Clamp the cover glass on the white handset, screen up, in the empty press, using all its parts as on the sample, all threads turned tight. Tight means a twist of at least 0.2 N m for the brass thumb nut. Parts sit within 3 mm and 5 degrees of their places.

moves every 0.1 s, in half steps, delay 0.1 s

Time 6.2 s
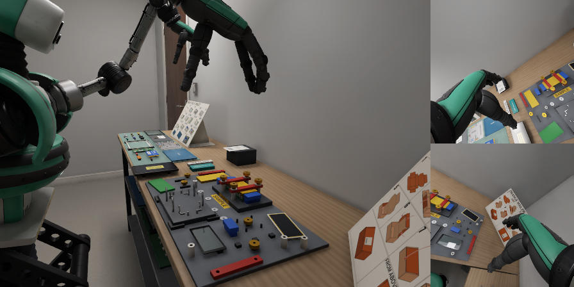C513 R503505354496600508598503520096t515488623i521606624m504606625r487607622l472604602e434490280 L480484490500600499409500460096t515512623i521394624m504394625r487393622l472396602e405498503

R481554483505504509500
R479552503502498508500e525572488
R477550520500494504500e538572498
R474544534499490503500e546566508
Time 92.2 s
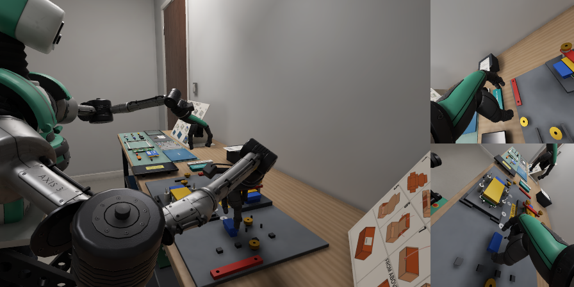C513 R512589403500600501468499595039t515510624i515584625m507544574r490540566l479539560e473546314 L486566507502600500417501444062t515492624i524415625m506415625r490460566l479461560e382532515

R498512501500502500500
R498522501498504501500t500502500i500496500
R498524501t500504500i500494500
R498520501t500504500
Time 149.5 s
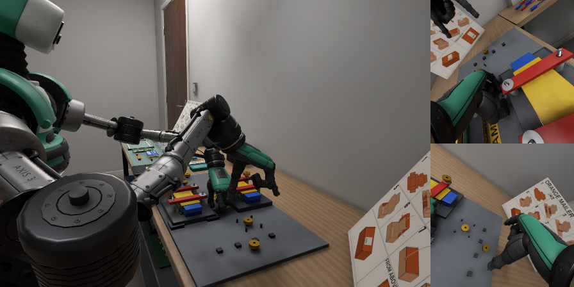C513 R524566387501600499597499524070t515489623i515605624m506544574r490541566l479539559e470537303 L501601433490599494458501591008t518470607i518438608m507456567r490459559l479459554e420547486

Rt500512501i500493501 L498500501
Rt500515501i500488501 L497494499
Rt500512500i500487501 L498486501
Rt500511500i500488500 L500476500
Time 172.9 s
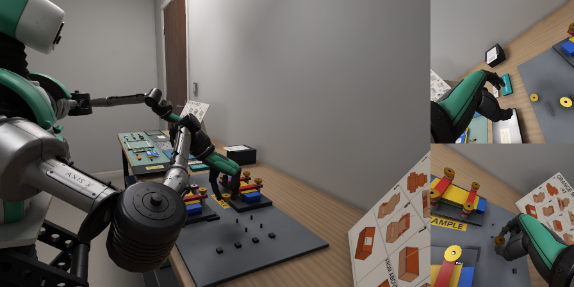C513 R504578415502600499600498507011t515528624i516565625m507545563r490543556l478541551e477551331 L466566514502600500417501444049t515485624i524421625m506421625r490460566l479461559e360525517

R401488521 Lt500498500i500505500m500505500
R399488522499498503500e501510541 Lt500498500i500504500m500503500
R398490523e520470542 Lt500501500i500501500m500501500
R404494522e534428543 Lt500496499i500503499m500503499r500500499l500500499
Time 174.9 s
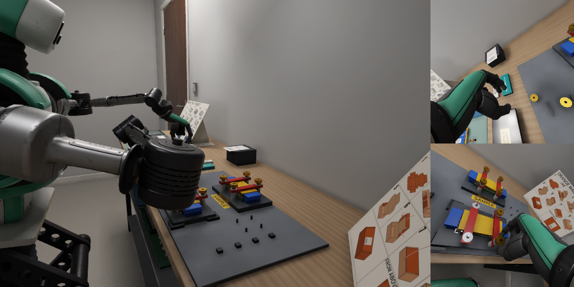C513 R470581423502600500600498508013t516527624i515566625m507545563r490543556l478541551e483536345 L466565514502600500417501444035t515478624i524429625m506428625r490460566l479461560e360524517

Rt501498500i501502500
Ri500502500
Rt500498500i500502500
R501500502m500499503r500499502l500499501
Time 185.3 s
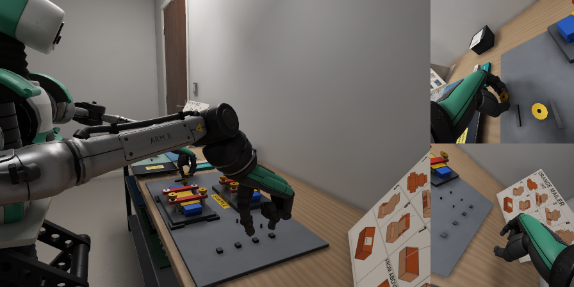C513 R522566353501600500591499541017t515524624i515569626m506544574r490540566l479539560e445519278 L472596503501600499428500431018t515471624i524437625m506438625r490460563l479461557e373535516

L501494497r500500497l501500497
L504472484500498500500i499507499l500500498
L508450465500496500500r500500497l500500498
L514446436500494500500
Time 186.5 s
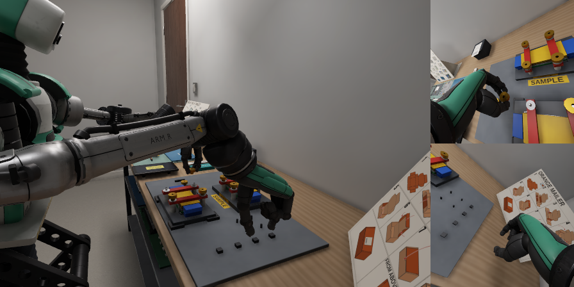C513 R522566353501600499591499541017t515524624i515569626m506544574r490540566l479539560e445519278 L482575457501600500439500421018t515471624i524437626m506439625r490458557l478458552e409537501

L513520439500496500500
L507522468
hold
hold
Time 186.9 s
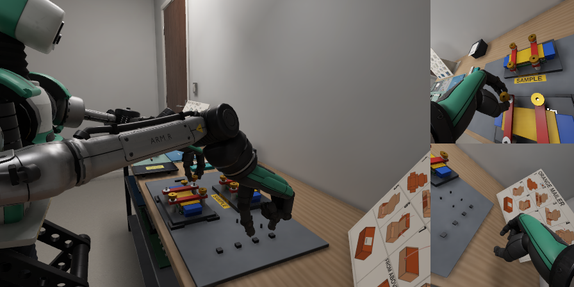C513 R523566353501600500591499541017t515524624i515569626m506544574r490540566l479539560e445519278 L484578449501600500441501419018t515471624i524437626m506439625r490458556l478458551e415539495

hold
hold
L498502501497500499500
L499506503495498499500
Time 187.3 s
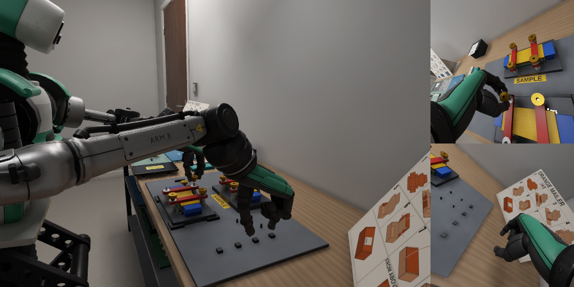C513 R523566353501600500591499541017t515524624i515569626m506544574r490540566l479539560e445519278 L483578449501600499441500420018t515471624i524437626m506439625r490458556l478458551e415540496

L499508503
L498510501
L500510500
L500506500t501492498i499505498m500504498
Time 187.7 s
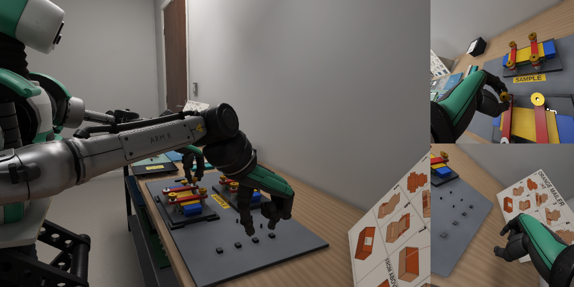C513 R522566353501600500591499541017t515524624i515569626m506544574r490540566l479539560e445519278 L483581449502600497441499419018t515471624i524437626m506439625r490458556l478458551e414541496

L500504500t500497499i500502499m500501499
Lt500501500i500499500m500499500
Lt500501500i500498500m500499500
Lt500502500i500498500m500498500
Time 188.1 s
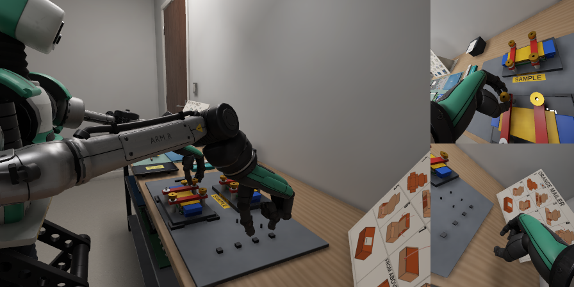C513 R522566353501600500591499541017t515524624i515569626m506544574r490540566l479539560e445519278 L483581449502600497441499419022t515473624i524435626m506437625r490458556l478458551e414541496

L500500500t500502500i500497500m500497500
Lt500504500i500494500m500493500r500501501l500501501
Lt500503500i500496500r500503503l500500503
L499500503t500501500r500501506l500501504
L496498521m500499500r500501505l501502506
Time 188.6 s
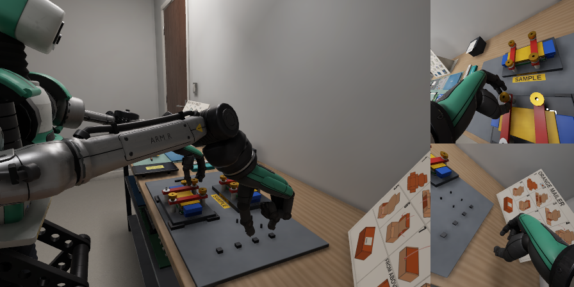C513 R522566353501600500591499541017t515524624i515569626m506544574r490540566l479539560e445519278 L484581449502600497441499419031t515476624i524431626m506431625r490460559l478458554e414541496

L495498540
L508498546r500500502l500500502
L526498540t500496500r500500502l500500502
L537498520t502494500r500500502
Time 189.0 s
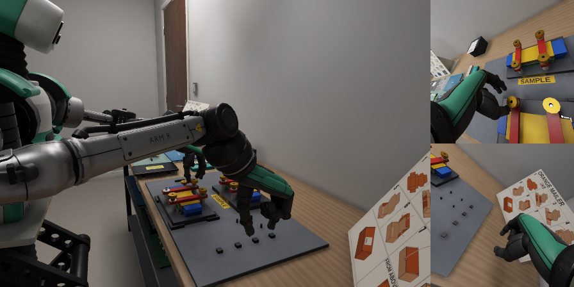C513 R522566353501600500591499541017t515524624i515569626m506544574r490540566l479539560e445519278 L485581457501600497441499419034t512480625i524431626m506430625r490460563l478460558e410540500

L540500497500500500500t504493500r500500502
L530500473r500500502l501501501e529494478
L512500458t505499500
L487500459t503502500
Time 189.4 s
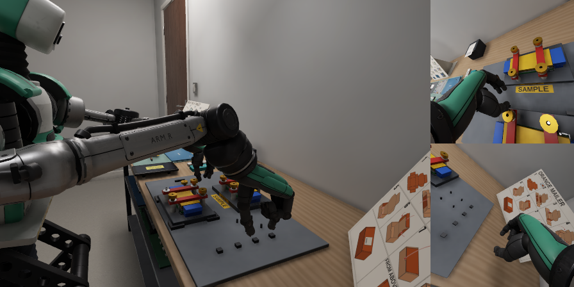C513 R523566353501600499591499541017t515524624i515569626m506544574r490540566l479539560e445519278 L491581454501600497441499419024t515469624i524431626m506430625r490460566l479461560e415539496

L469502467t502506501
L459502489t499509501
L459502510t496510501
L474502531t492508501
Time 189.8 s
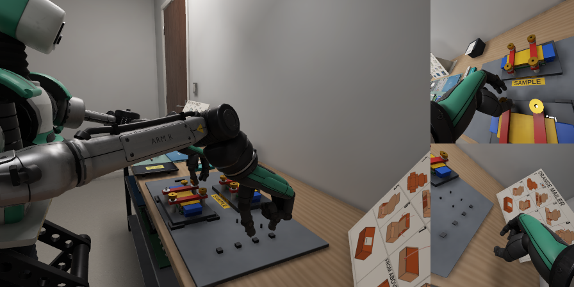C513 R523566353501600500591499541017t515524624i515569626m506544574r490540566l479539560e445519278 L485581450502600497441499419032t523477624i524431626m506430625r490460566l479461560e413541497

L493500543t491502500
L515500542t492496500
L535500528t495492499
L540500505t499490499e520490486
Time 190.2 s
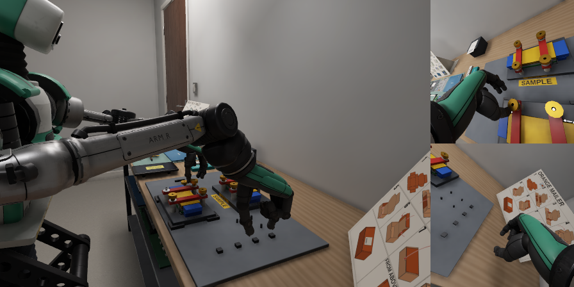C513 R522566354501600500591499541017t515524624i515569626m506544574r490540566l479539560e445519278 L486581458501600497441499419037t509483625i524431626m506430625r490460566l479461560e411540499

L535500480t503491499
L515500463t507494500
L494502455t508499500
L473502462t507504501
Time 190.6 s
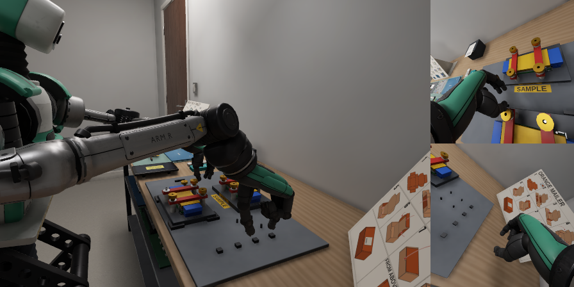C513 R523566354501600499591499541017t515524624i515569626m506544574r490540566l479539560e445519278 L491581453502600497441499419019t513465622i524431626m506430625r490460566l479461560e415540495

L460502479t504510503
L457504506t499514504
L467504526t493516503
L486502543t492512502
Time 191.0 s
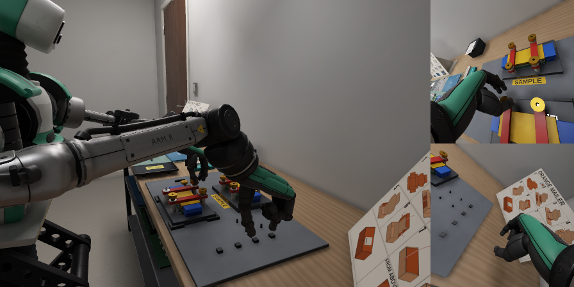C513 R523566353501600500591499541017t515524624i515569626m506544574r490540566l479539560e445519278 L484581452502600497441499419034t525480625i524431626m506430625r490460566l479461560e412541497

L508502546t491502500
L530502531t491494499e502488503
L542502512t494488499
L538500485t500485499
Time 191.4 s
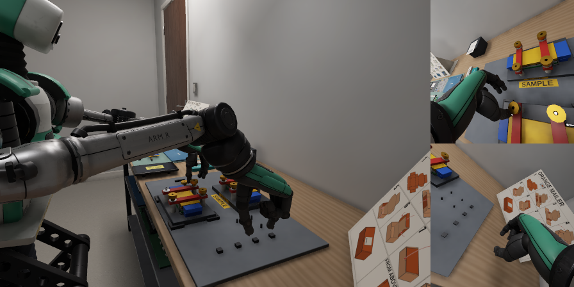C513 R522566354501600499591499541017t515524624i515569626m506544574r490540566l479539560e445519278 L488582458501600497441498419040t506485624i524431626m506430625r490460566l479461560e411539499

L524498465t506487499
L500500456t510493500
L477502458t509501501
L462502474t508508502
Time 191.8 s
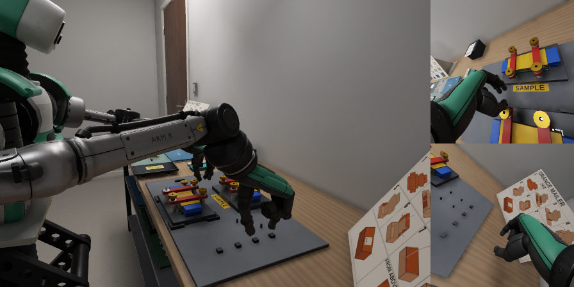C513 R523566354501600499591499541017t515524624i515569626m506544574r490540566l479539560e445519278 L490581452502600497441499419015t515460621i524431626m506430625r490460566l479461560e415540495

L456504496t503516504
L464504521t496521505
L477504536t492525506
L495506540t485526505
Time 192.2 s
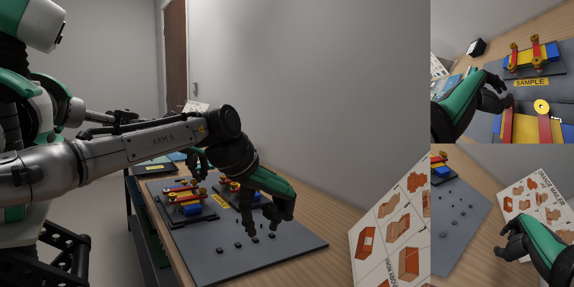C513 R523566353501600500591499541017t515524624i515569626m506544574r490540566l479539560e445519278 L486581454503600497441499419019t535465621i524431626m506430625r490460566l479461560e412541498

L510508533t476524504e495492507
L521508516t474522503e511492496
L524508493t473517501
L512508470t478514499
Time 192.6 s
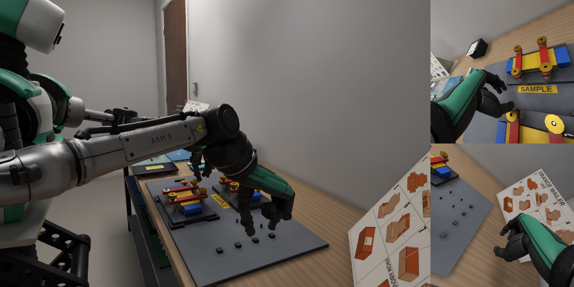C513 R523566354501600499591499541017t515524624i515569626m506544574r490540566l479539560e445519278 L491581458502600497442499418033t518478625i524431626m506430625r490460566l479461560e413539498

L495508456t482512498
L474508455
L455508466t490519500
L447506489t491526502
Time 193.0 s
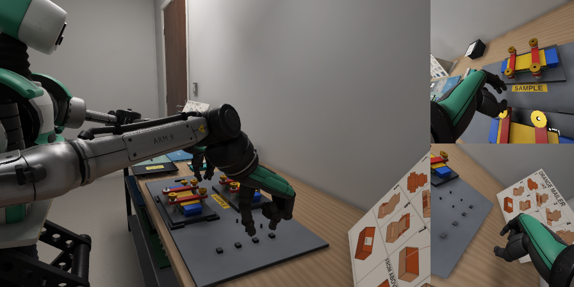C513 R523566354501600499591499541017t515524624i515569626m506544574r490540566l479539560e445519278 L490581452503600497442499419015t514460620i524431626m506430625r490460566l479461560e415541495

L449504509t489534504
L463504524t484540504
L480506530t479544503
L506510522t480545501e492492507
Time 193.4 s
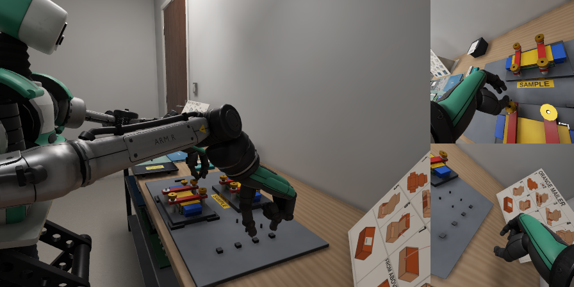C513 R523566354501600500591499541017t515524624i515569626m506544574r490540566l479539560e445519278 L485581457502600497442499419031t508476624i524431626m506430625r490460566l479461560e410541499

L531506510t494526498
L538500489t509487501
L528502472t513476502
L508498463t517473502
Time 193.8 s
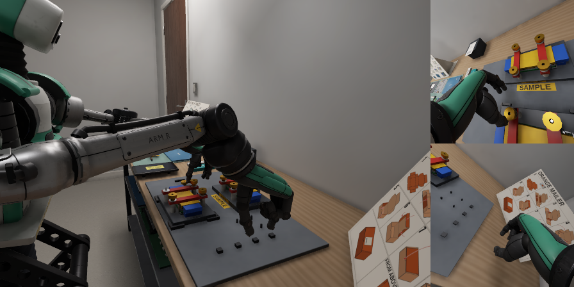C513 R522566353501600500591499541017t515524624i515569626m506544574r490540566l479539560e445519278 L490582456500600497441498419051t494496621i524431626m506430625r490460566l479461560e413540497

L493498460t521472502
L481500472t524471500
L472502488t522473497
L476502498t515479496
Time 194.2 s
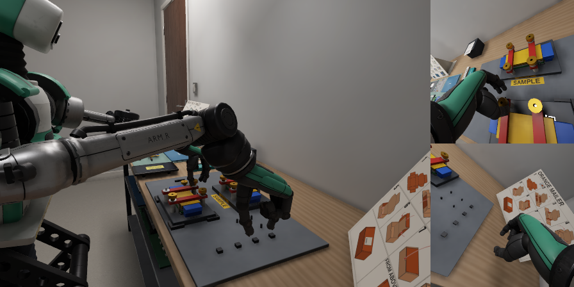C513 R523566353501600500591499541017t515524624i515569626m506544574r490540566l479539560e445519278 L486582449501600497441499420029t518474624i524431626m506430625r490460566l479461560e414541495

L484500500
L493500500t502491498
Lt500495499
Lt498498499
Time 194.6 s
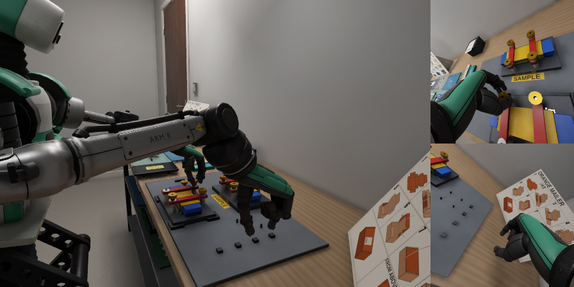C513 R522566353501600500591499541017t515524624i515569626m506544574r490540566l479539560e445519278 L484582448501600497441499419020t526466623i524431626m506430625r490460566l479461560e414542496

L500498504t496501500
L500496504t494502500
L499486503t493503501
L498476501t491503501e505484504
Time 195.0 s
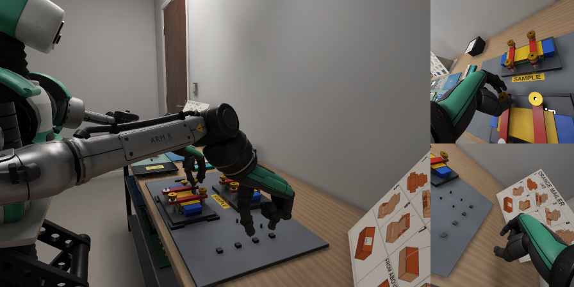C513 R523566353501600500591499541017t515524624i515569626m506544574r490540566l479539560e445519278 L484581449501600497441499419025t521471624i524431626m506430625r490460566l479461560e414542496

L498480501t491503500
Lt492502500
L498508501t496503500
L498518504t500503501
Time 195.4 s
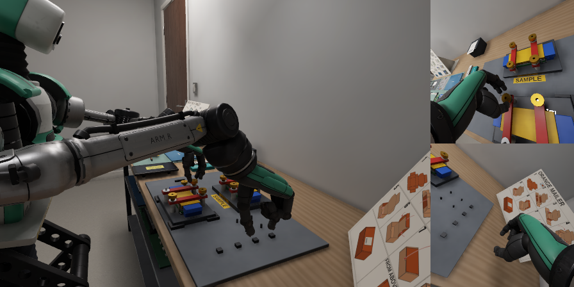C513 R522566353501600500591499541017t515524624i515569626m506544574r490540566l479539560e445519278 L484580449501600497441499419027t513473624i524431626m506430625r490460566l479461560e414540496

L496516521t502502501
L496506537
L505500541
L520500539t501496499
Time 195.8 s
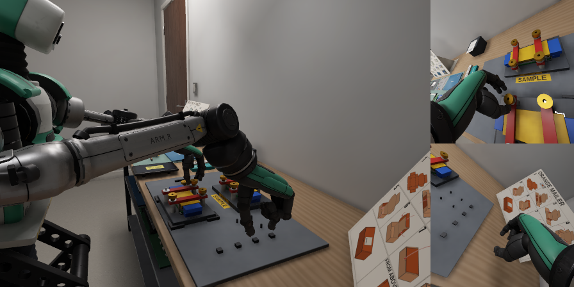C513 R522566353501600500591499541017t515524624i515569626m506544574r490540566l479539560e445519278 L484582456501600497441499419035t513481625i524431626m506430625r490460566l479461560e410541499

L533500525t502494499
L540500505t504493499
L534500483
L521500465t506498500
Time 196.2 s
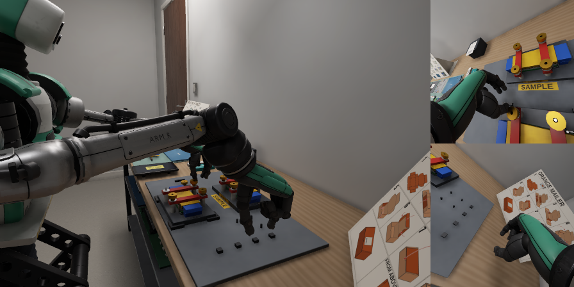C513 R522566354501600499591499541017t515524624i515569626m506544574r490540566l479539560e445519278 L490582457501600497441499419026t512472624i524431626m506430625r490460566l479461560e413540497

L501500458t506501500
L481500460t505505501e510500489
L467502475t502508501
L459502494t498510502
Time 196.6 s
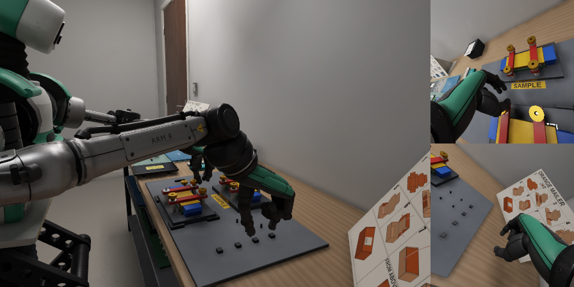C513 R523566353501600500591499541017t515524624i515569626m506544574r490540566l479539560e445519278 L488582450502600497441499419024t521470623i524431626m506430625r490460566l479461560e415540495

L464502514t495509502
L479500531t493506501
L500500539t492501500
L518500538t493496499
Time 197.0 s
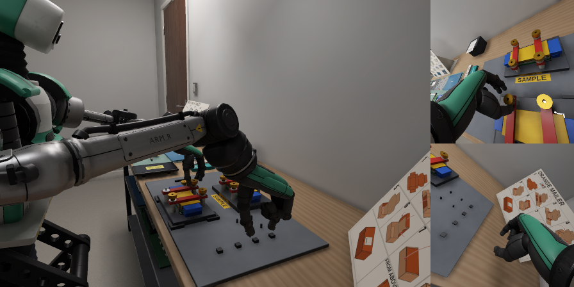C513 R522566353501600500591499541017t515524624i515569626m506544574r490540566l479539560e445519278 L483582455502600497441499419039t517485625i524431626m506430625r490460566l479461560e410541499

L533500525t495492499
L539498507t500490499
L535498484t504491499
L522498466t507493500
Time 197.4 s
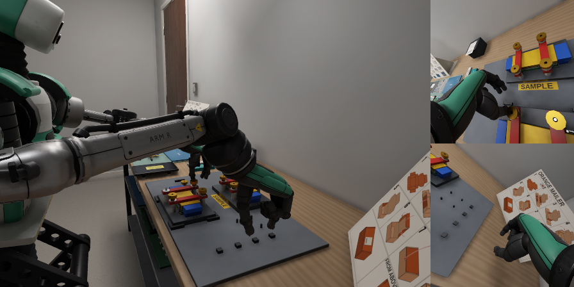C513 R522566354501600499591499541017t515524624i515569626m506544574r490540566l479539560e445519278 L490582457501600497441499419028t508474623i524431626m506430625r490460566l479461560e412540497

L503500457t508498501e522500482
L483502459t507504502e513500490
L468502473t505509502
L460502487t499506502i500503500m500503500
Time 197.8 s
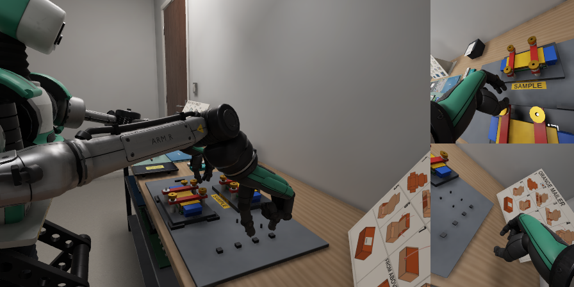C513 R523566353501600500591499541017t515524624i515569626m506544574r490540566l479539560e445519278 L488582450502600497441499419020t521465623i524431626m506430625r490460566l479461560e415541495

L465502492t494502502i500506500m500505500
L478502494t492499501m500505500
L490502499t493502500i500506500m500505500
Li500506500m500505500
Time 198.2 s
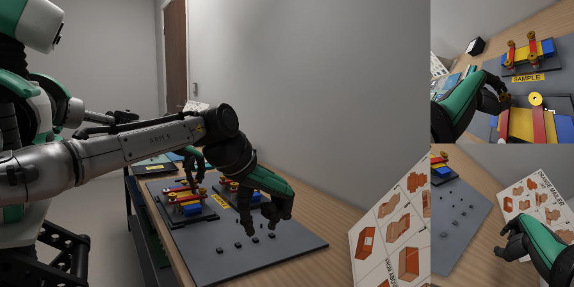C513 R522566353501600500591499541017t515524624i515569626m506544574r490540566l479539560e445519278 L483582449502600497441499419020t518471625i524436626m506436625r490460566l479461560e414542496

Li500501500m500505500
Lt499491498i499503499m500502499
Lt502477493i498509496m500506496r500499498l500500498
Lt503472490i498512495m499509495r500500497
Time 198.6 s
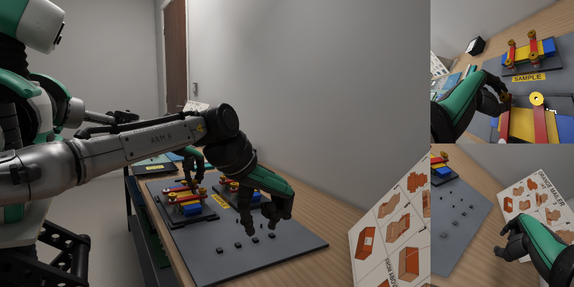C513 R522566353501600500591499541017t515524624i515569626m506544574r490540566l479539560e445519278 L483582449501600497441499419018t516472624i524438626m506438625r490460566l479461559e414542496

Lt503474491r500500497l501500497
L500498500i498513496r500500497
L500498500500506500500t504472490i497514495m500511495r500500497l501499497
L500498500500532500500t503476491i498513496m500509496r500500497
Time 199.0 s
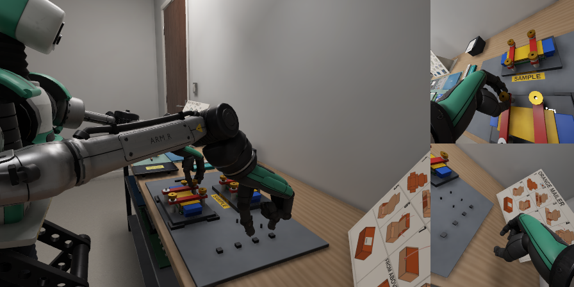C513 R522566353501600500591499541017t515524624i515569626m506544574r490540566l479539560e445519278 L483582449501600497440499420017t516470624i524438625m506438625r490460562l479461556e414542496

L500498500500562500500r500500497l500500498
L500498500500576500500t503476491r500500497l500500498e446480546
L502498499499578498500l500500498
L502498499499580498500t503475491i497515495m500509496r500499498l500499498
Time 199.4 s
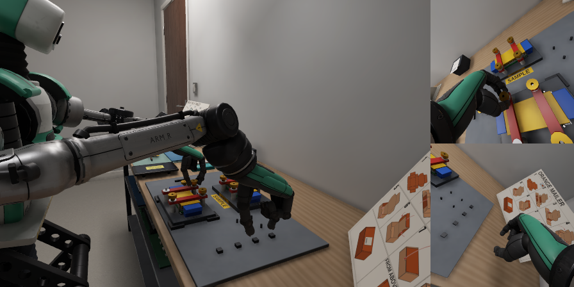C513 R522566354501600500591499541017t515524624i515569626m506544574r490540566l479539560e445519278 L483582449500600497409499458016t517470624i525437626m506439624r490460558l479460553e404538505

L502498499500580500500t503476491i497514495
L502500499500580500500l500499499
L502500499497580499500r499499499l500499499e467484519
L501498497497580499500t503474491i498515495
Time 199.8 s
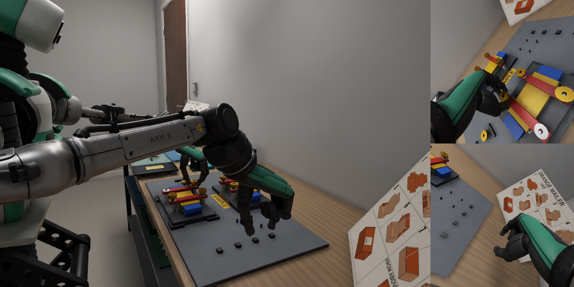C513 R522566354501600500591499541017t515524624i515569626m506544574r490540566l479539560e445519278 L483582449499600497401499515016t517470624i524437626m506439624r490459557l479459552e395535510

L501498497500578500500t503471489i497517494m500510496r499499499l500499499
L499498498500580500500t503468487i497518493m500512495r500498499
L498498497500580500500t503467485i497519492m500512494
L498500497499580498500
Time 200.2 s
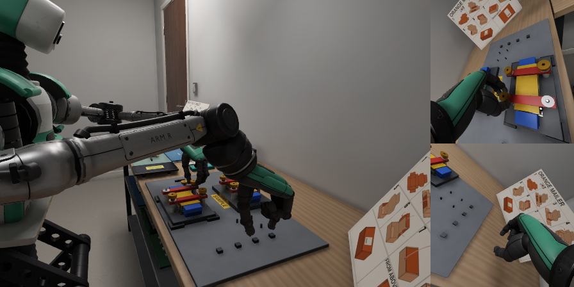C513 R523566353501600500591499541017t515524624i515569626m506544574r490540566l479539560e445519278 L484582449498600498425500566016t518469624i524437626m506439624r490457556l478458551e395535510

L498498497499580498500
L498498497500582500500
L498498497500582500500e554502469
L498498497500580500500
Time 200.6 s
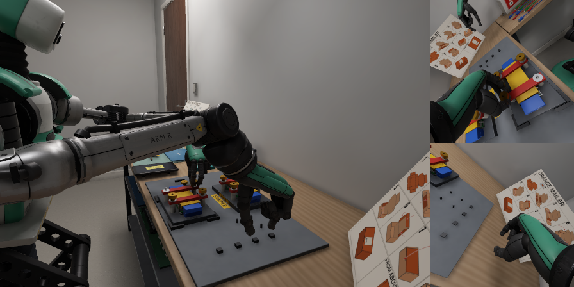C513 R523566354501600499591499541017t515524624i515569626m506544574r490540566l479539560e445519278 L484582449499600499473501596015t519469624i526438625m506439624r490457556l478458551e404537505

L498498497500576500500
L496498498500550500500
hold
hold
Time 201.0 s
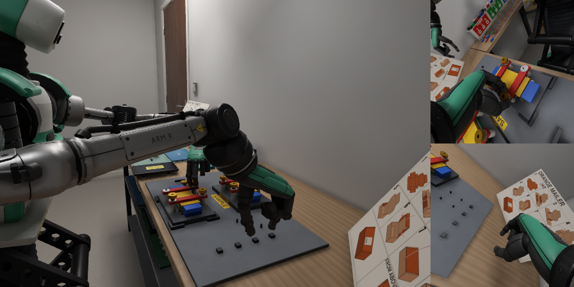C513 R523566354501600499591499541017t515524624i515569626m506544574r490540566l479539560e445519278 L484583449499600499509501600014t520469624i526438625m506440624r490457556l478458551e411537500

Lt500468486i495519493m500511495
L496498498503502501500
L496498498503516501500
L497498499501530502500
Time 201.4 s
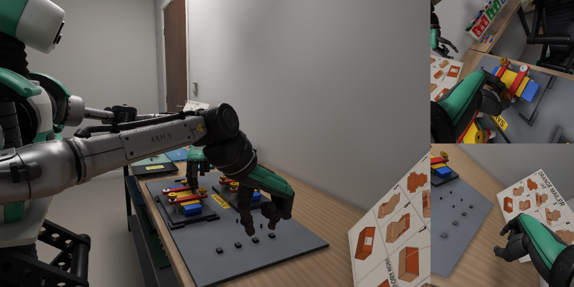C513 R523566354501600499591499541017t515524624i515569626m506544574r490540566l479539560e445519278 L484582449499600499513501599015t520469624i524438626m506440624r490457556l478458551e413536499

L499498498501524502500
hold
L497498499502502499500t498468486
hold
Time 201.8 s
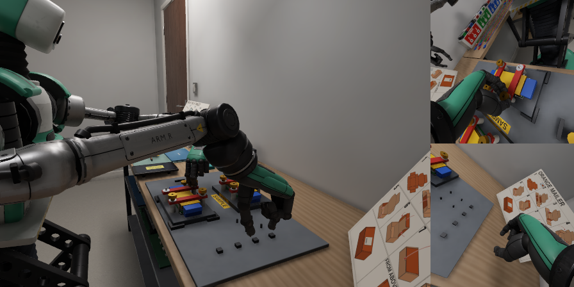C513 R523566354501600499591499541017t515524624i515569626m506544574r490540566l479539560e445519278 L484582449499600499524501597015t520469624i524438626m506440624r490457556l478458551e415536496

Lt498476491i497515495m500508497
L497498499503496501500t499491498i499505499m500503499
L497498499503494501500t501500500i500499500m500499500
Lt500501500i500499500
